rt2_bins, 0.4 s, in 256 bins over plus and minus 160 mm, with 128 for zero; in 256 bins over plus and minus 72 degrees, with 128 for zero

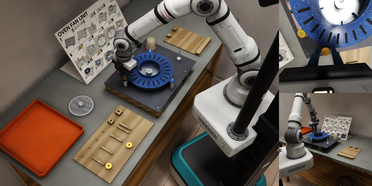R 411 409 129, 0 0 -100, -96 -30 0, 34. Base. Camera -401 826 1170, 52 -32 -79, -52 -85 0

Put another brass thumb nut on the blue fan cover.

0 124 129 141 128 128 129 166 128 128 128
